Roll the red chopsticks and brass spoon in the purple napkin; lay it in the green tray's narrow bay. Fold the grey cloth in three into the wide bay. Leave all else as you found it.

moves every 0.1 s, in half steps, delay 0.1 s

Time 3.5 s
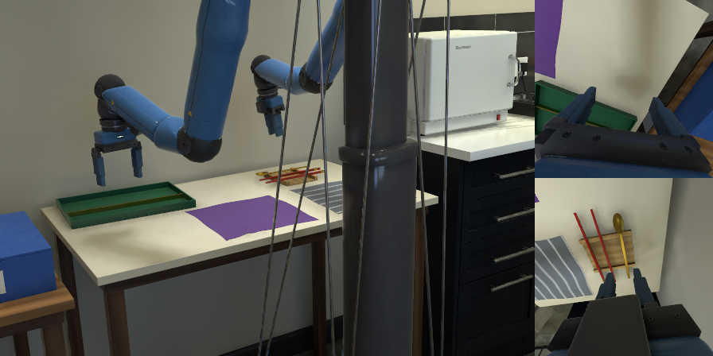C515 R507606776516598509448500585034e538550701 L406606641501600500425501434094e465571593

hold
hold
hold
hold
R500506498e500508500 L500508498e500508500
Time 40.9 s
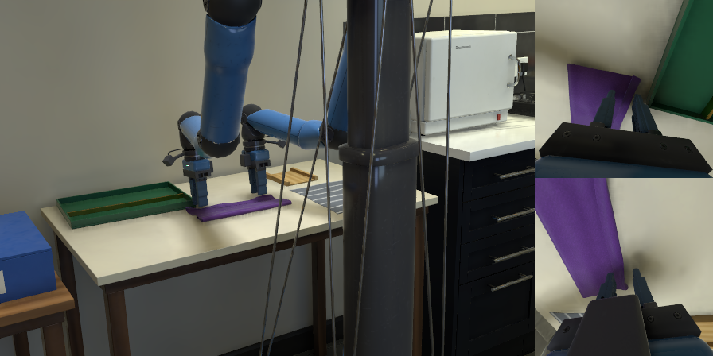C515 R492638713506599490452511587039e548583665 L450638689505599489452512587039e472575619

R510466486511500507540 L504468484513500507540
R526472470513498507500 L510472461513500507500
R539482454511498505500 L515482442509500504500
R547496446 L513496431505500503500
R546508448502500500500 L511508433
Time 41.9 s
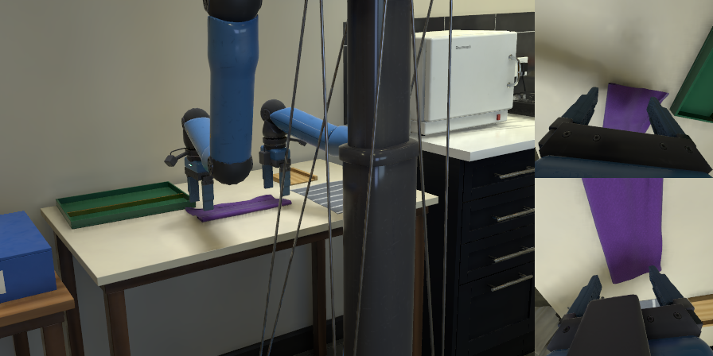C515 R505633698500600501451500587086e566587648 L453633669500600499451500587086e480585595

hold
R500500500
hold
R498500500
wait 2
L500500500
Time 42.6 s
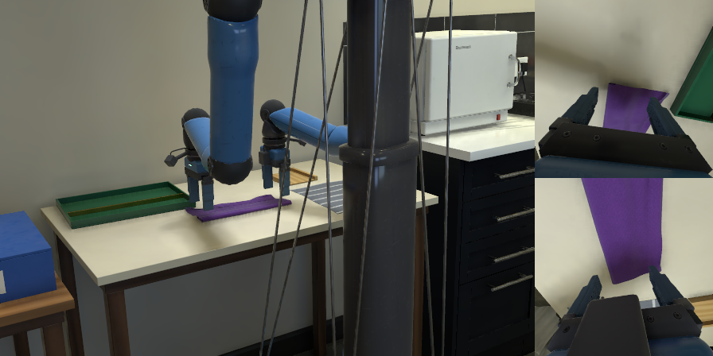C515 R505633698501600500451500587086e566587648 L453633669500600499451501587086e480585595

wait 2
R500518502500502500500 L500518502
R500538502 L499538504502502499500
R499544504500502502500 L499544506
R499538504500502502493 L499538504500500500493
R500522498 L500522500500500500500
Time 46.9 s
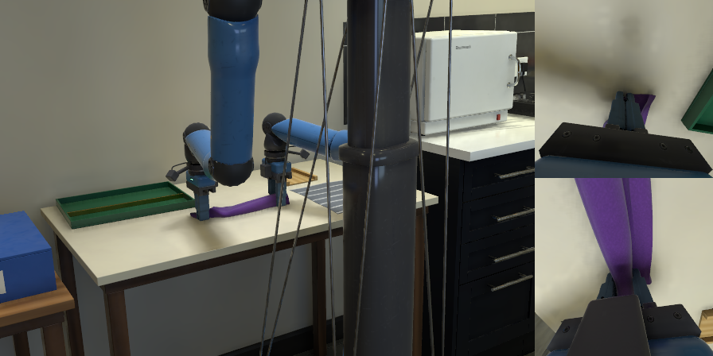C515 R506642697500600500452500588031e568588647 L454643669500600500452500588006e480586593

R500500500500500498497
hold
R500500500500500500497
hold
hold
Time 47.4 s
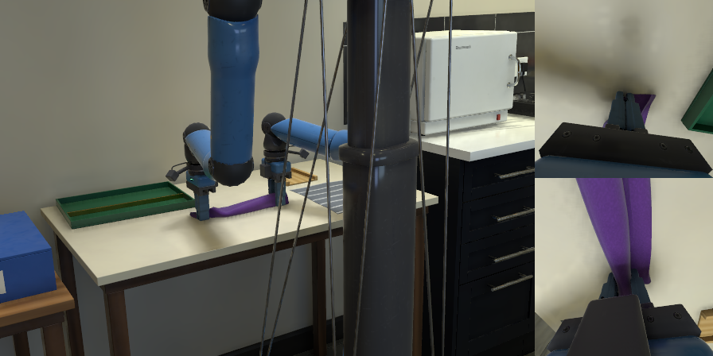C515 R506642697500600500452500588026e568588647 L454643669500600500452500588006e480586593

hold
hold
hold
R500498500 L500496500
R502494500502502500500 L500492500
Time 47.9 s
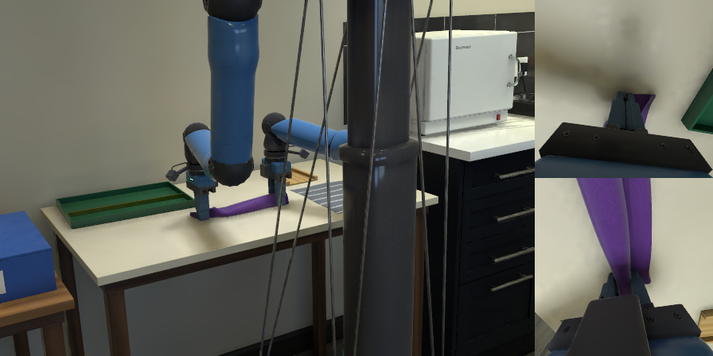C515 R506642697500600500452500587026e568588647 L454643669500600500452500588006e480586593

R502486500 L500486500501500502500
R500480500503502503497 L500478500503500503500
R498468501507502504500 L498468500505500503500
R494460500509500504500 L494460500507500504500
R482460499509500504500 L480460499509500504500
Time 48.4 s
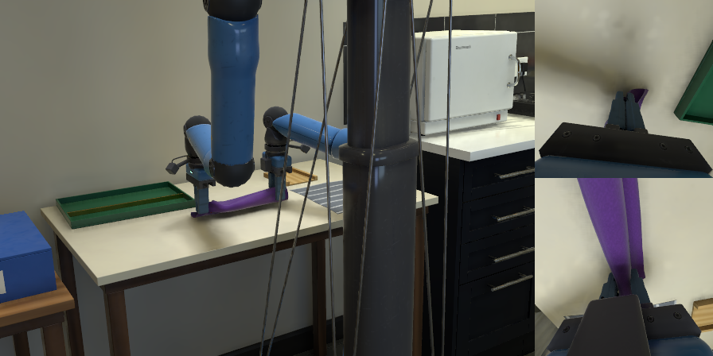C515 R505635697497600505452494588024e569587646 L453635669497600505452495588006e481586591

R466466495509502504497 L464464497509500504500
R445476490507502504500 L444476492507500504500
R427486486505500503500 L427488488505502503500
R418494481503500503500 L418494483505502503500
R414496480503502503500 L414496482
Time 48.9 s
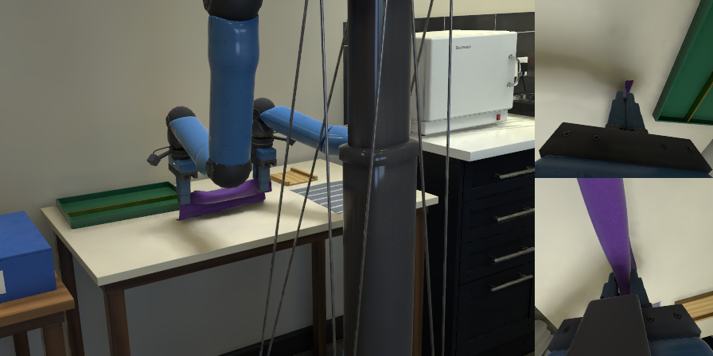C515 R492630695494599511453487587023e564587649 L439630667495599511453488588006e479586591

R415496478 L414498480503500503500
R415498478502500500500 L414498480
R415498478503502503500 L412496480503502503500
R415496478503502503500 L412496480503502503500
R417498479 L414498480503500503500
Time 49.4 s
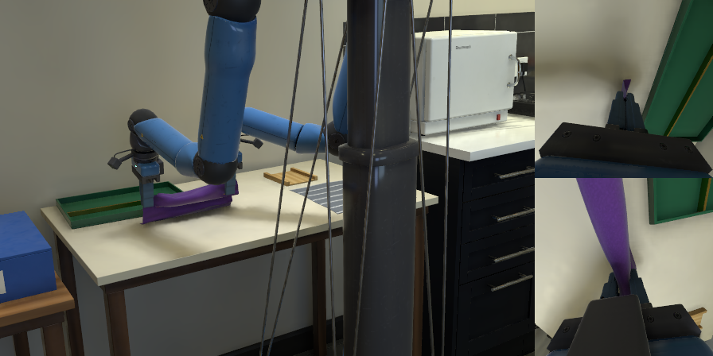C515 R465629688493599515455484588023e544584655 L413629661493599515454484588006e470584594

R415498478503500503500 L414498480503500503500
R415496478 L414498480
R417496479503502503500 L414496480503502503500
R422496480503502503497 L420496482
R430498482 L430498484501500502500
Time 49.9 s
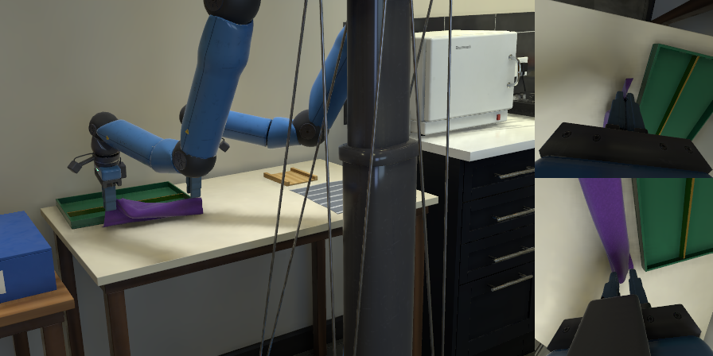C515 R444629683492598518456481588021e529578656 L391629656492598517456481588006e460581597

R450498487501500502500 L449496489501500502500
R473498493 L473496493501500502500
R492498498500500502497 L490498498
hold
R502498500500500500497
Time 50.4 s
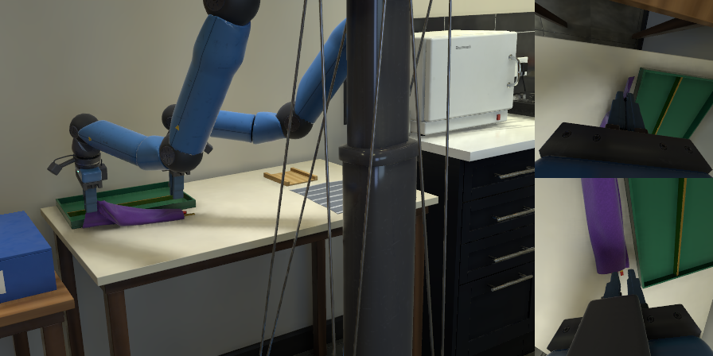C515 R435628680491598518456480588016e519573656 L381629654491598518456479587006e453578598

R500500500
R498500500500500500497
hold
R500498500500500500497
hold
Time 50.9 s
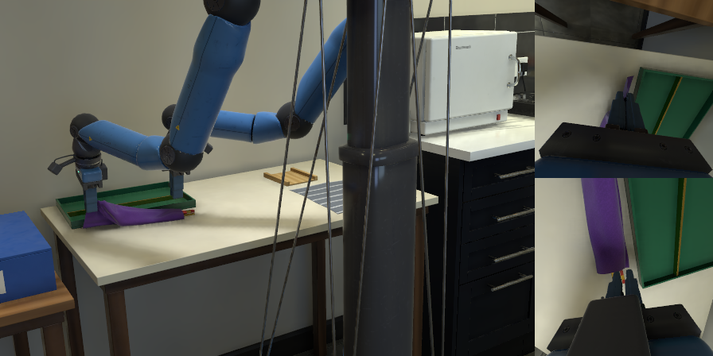C515 R434629680491598518456480588004e519573656 L381629654491598518456479587006e453578599

R502500500500500500497
R508502502498500500500 L498502500498500500500
R517506506496500499508 L497508497496500499500
R532512512493502496500 L493514496495502497500
R547518516489502493500 L491520496493502496500
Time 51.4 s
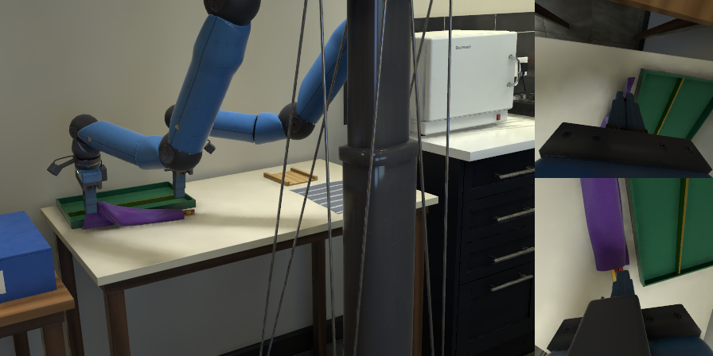C515 R437629681492598516456482588000e520573656 L381630653491598516456482588006e452578599

R549520519487502495500 L489524495491500496500
R549522519485502494500 L489526495489500495500
R542524515487502495500 L489528495489502495500
R531530510489502493500 L489530495487502495500
R521532507493500494500 L489528495487500495500
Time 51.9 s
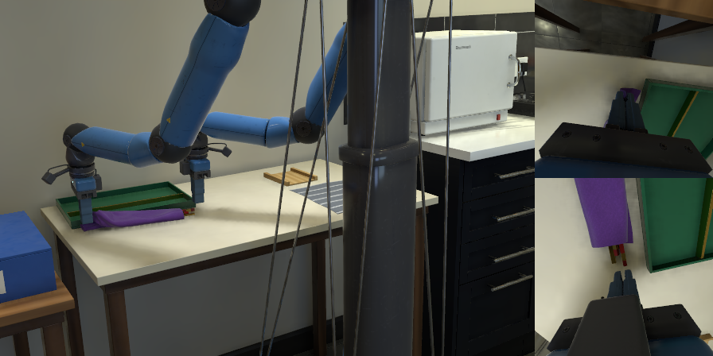C515 R450636686497600504458495590006e527577659 L378637652497600507456493590006e446574603

R513530505495500497500 L491522496491500496500
R508524502496500499500 L495514497495500497500
R502516500498500500500
R497508497
R493502496
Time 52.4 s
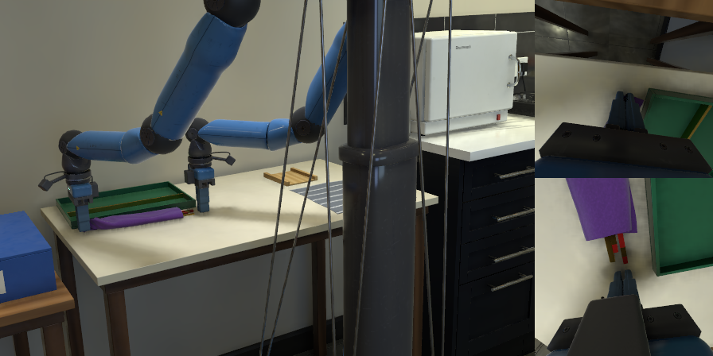C515 R452643687500600500458500591006e527577661 L376642651500600501456500590006e441569607

R489500493
R484498492
R480498491
R480500489
R480500491
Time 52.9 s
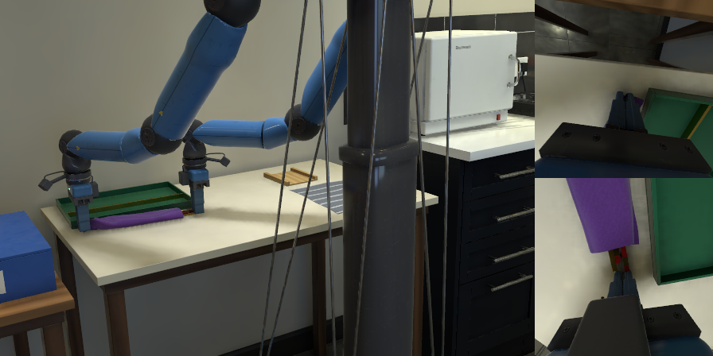C515 R447643684500600500458500591006e523575661 L376642651500600501456500590006e441569607

R482498491
R482498489 L500500500
R480500489
R482500489
R482498491
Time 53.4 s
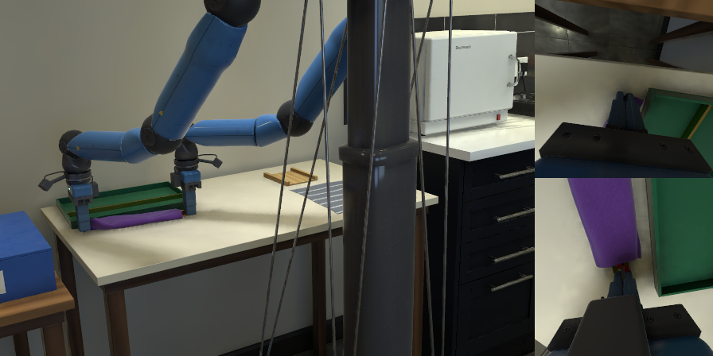C515 R443643682500600500458500591006e519572661 L376642651500600501456500590006e441569607

R487500495
R495500497
R498492500
R502480500500500500540
R499466498500500500540
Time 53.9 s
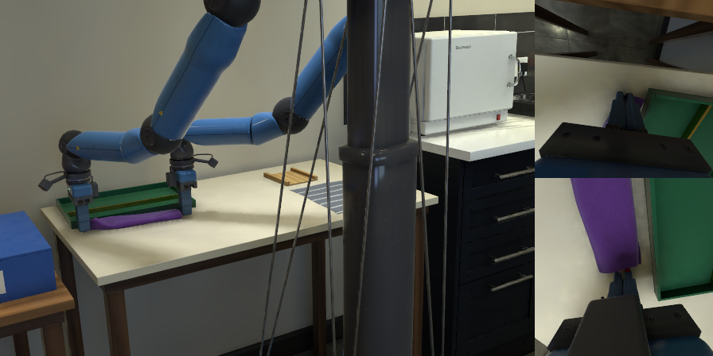C515 R440642681500600500458500591006e517570661 L376642651500600501456499590006e441569607

R490458491500500500540
R474462481500500500540
R460474471500500500540
R458486471500500500531
R463494476
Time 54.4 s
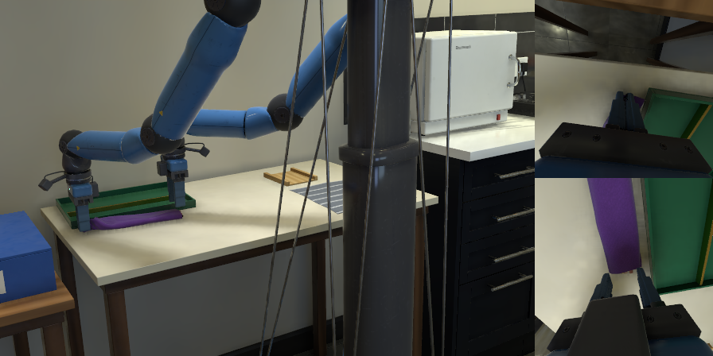C515 R433633675500600500458500591046e511566659 L376642651500600501456499590006e441569607

R479496486
R493498496
R500500500
hold
hold
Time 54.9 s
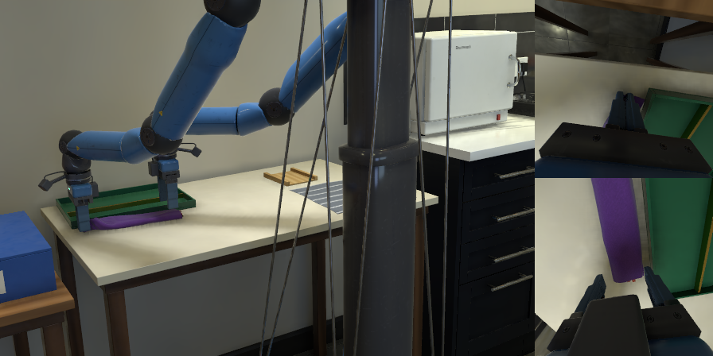C515 R430632674500600500458500591076e508564658 L376642651500600501456499590006e441569607

hold
hold
hold
hold
hold
hold
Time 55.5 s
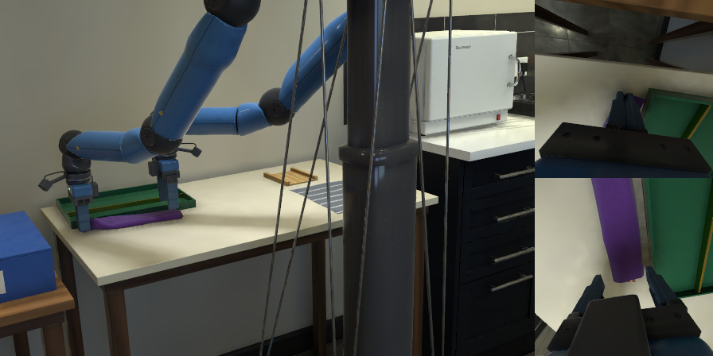C515 R430632674500600500458500591076e508564658 L376642651500600501456499590006e441569607

hold
hold
hold
hold
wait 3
L500496498
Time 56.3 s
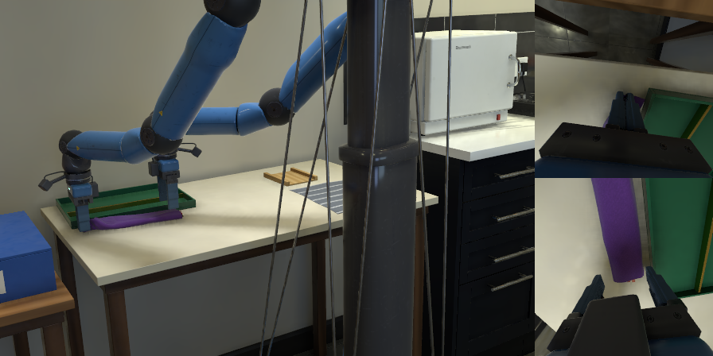C515 R430632674500600500458500591076e508564658 L376642651500600501456499590006e441569607

R498500500498500501500 L500492498
R497500497497498503500 L503488497498498500500
R497500497497498505500 L505484495
R499502498496498507500 L508480494500498500500
R497502497496496509500 L508478492500498500500
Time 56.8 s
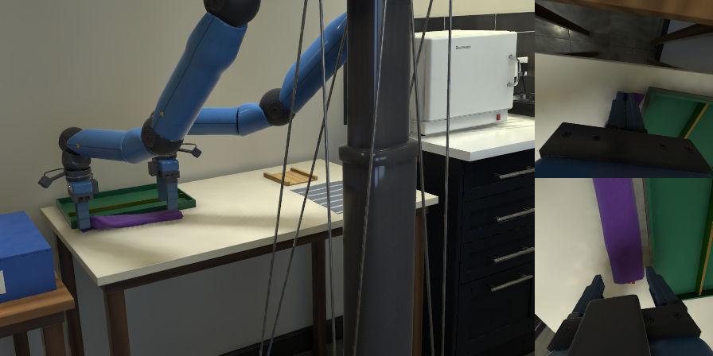C515 R429633673497600498457500590076e509565659 L377639651500600500455500589006e443570606

R495502497496496509500 L506476493500498500500
R495502497496498507500 L506476493500498500500
R497502497496498507500 L506476493
R497502497496496507500 L506476493498498500500
R497502497496496507500 L506478493
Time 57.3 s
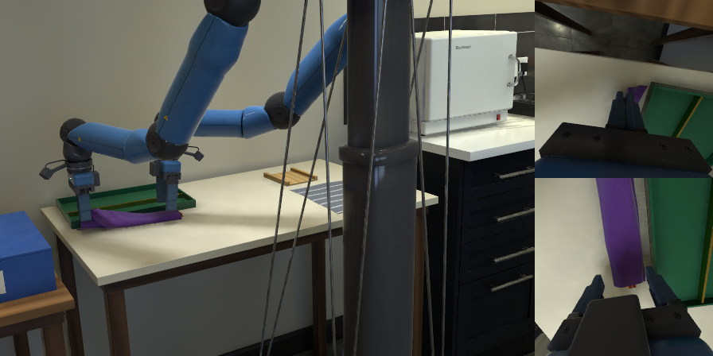C515 R428633673490599494454501589076e512567659 L378633649500600500454500589006e445572604

R497500497496498507500 L505482495500498500500
L503486497
R498502500500500502500 L503490497
R498502500500500502500
hold
